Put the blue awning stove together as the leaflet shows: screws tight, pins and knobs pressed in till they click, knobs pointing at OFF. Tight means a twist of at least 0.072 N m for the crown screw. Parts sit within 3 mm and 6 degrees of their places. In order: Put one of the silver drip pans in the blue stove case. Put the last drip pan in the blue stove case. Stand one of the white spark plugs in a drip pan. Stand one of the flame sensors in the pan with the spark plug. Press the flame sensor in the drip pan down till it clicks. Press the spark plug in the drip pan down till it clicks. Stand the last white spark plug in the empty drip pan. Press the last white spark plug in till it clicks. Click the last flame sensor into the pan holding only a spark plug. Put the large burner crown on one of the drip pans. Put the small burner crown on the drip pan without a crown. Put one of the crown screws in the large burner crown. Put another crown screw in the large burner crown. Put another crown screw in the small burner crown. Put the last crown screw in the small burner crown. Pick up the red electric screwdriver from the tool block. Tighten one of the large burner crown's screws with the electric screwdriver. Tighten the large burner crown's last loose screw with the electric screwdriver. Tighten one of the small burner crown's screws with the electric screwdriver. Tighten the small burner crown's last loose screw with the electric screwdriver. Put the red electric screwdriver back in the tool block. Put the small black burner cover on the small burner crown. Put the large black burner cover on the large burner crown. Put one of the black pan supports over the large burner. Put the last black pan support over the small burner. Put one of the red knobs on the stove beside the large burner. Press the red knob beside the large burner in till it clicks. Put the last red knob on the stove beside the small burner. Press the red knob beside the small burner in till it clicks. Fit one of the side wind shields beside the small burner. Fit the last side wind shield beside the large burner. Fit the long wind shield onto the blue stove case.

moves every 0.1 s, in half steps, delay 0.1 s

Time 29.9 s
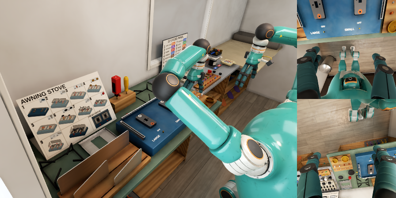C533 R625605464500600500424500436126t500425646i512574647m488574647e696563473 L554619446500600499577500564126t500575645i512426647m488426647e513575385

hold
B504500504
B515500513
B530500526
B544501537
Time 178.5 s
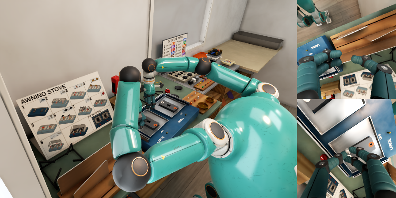C533 R501652458505600492541491409000t500494645i512513647m488500643e571600484 L483629392500600500409500458020t500519629i512482631m488482631e489599323

R466520474
R482512488500502502500i500475488
hold
hold
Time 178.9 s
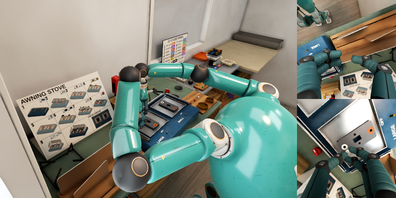C533 R494655452504599491540490409000t500494645i512513647m488500643e565603472 L483629392500600500409500458020t500519629i512482631m488482631e489600323

hold
hold
R502510506
R504516510
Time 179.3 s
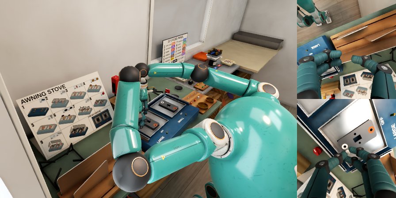C533 R494655452504600491539490409000t500494645i512513647m488500643e565603472 L483629392500600500409500458020t500519629i512482631m488482631e489600323

R504514508
R500512504
R498512500
R496514500
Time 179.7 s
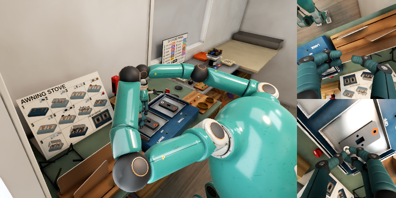C533 R494659453504600491539490409000t500494645i512513647m488500643e565604474 L483629392500600500409500458020t500519629i512482631m488482631e489600323

R496516500
R496520500
R496520500t500517491i500475487
hold
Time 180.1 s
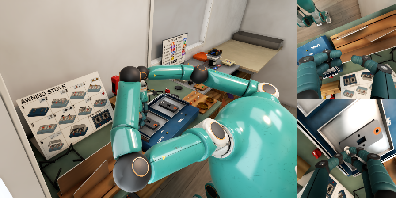C533 R494660453504600491539490409000t500494644i512513647m488500643e565606474 L483628392500600500409500458020t500519629i512482631m488482631e489600323

R498514500
hold
Rt500513494i500481492m500494497
R498508500t500504498i500493498m500498499
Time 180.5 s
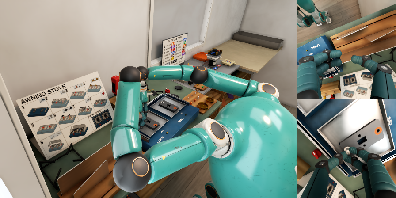C533 R493660453504600491539490409000t500494644i512513646m488500643e565606474 L483629392500600500409500458020t500519629i512482631m488482631e489600323

R498504500t500499500i500501500m500501500
R498504498t500498500i500502500m500502500
Rt500497500i500503500m500503500
Rt500496500i500504500m500504500
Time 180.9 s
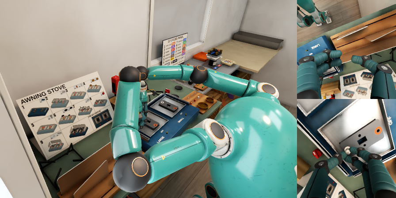C533 R493660454504600491539490409000t500492645i512515646m488501643e565605473 L483629392500600500409500458020t500519629i512482631m488482631e489600323

R500500498t500492500i500505500m500510502
R502486496i500503500m500511502
R504476494i500499500m500509502
R502482496t500498501i500496500m500506502
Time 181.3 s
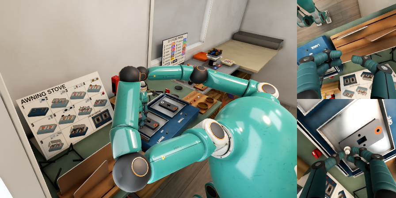C533 R493660453504600491539490409012t500485645i512520646m488509645e565605473 L483629392500600500409500458020t500519629i512482631m488482631e489600323

hold
R500500500m500502501
hold
hold
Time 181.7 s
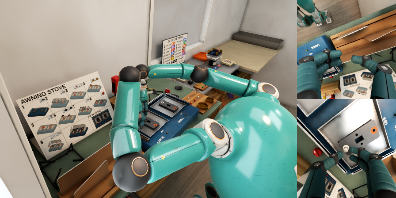C533 R494657452504600491539490409015t500483646i512516646m488515646e565604473 L483629392500600500409500458020t500519629i512482631m488482631e489600323

R502500502
hold
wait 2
Rt500506500i500495500m500496500
hold
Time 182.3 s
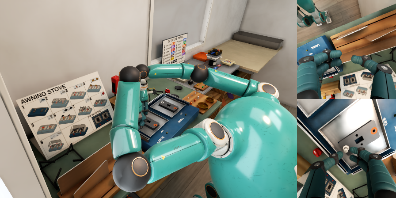C533 R494657453504600491539490409015t500483646i512516646m488515646e565604474 L483629392500600500409500458020t500519629i512482631m488482631e489600323

Rt500506500i500495500m500495500
Rt500506500i500495500m500495500
Rt500506500i500495500m500495500
Ri500495500m500495500
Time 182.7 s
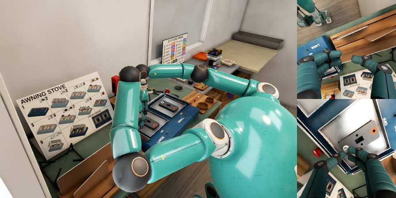C533 R494657453504600491539490409003t500490646i512511647m488510647e565604474 L483629392500600500409500458020t500519629i512482631m488482631e489600323

Ri500495500m500495500
Rt500505497i500497498m500497498
Rt500506496i500496497m500498498
Rt500509496i500493497m500495498
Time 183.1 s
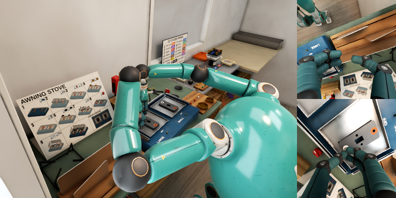C533 R494657453504600491539490409000t500494646i512507647m488505646e565604474 L483629392500600500409500458020t500519629i512482631m488482631e489600323

Rt500508497i500492497
R500502500t500509497m500494498
R500508500t500510496i500491497
R500516500t500510495i500490496m500494497
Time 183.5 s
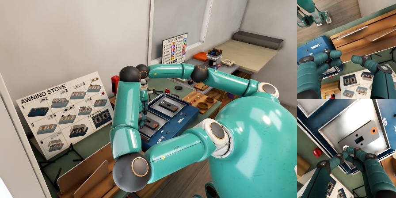C533 R494657453504600491539490409000t500496645i512508647m488504646e565604474 L483629392500600500409500458020t500519629i512482631m488482631e489600323

R500524502t500511495m500493497
R498532502t500511495i500488495
R498538502t500511494i500486494m500492496
R498540500t500511494
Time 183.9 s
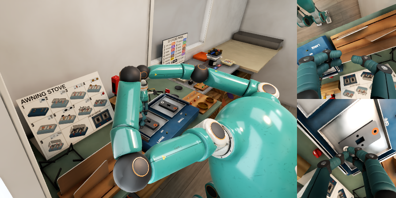C533 R494659453503600491539490409000t500498644i512510647m488504646e565604474 L484628392500600500409500458020t500519629i512482631m488482631e489599323

Rt500511494i500484494m500491496
R496538498
hold
hold
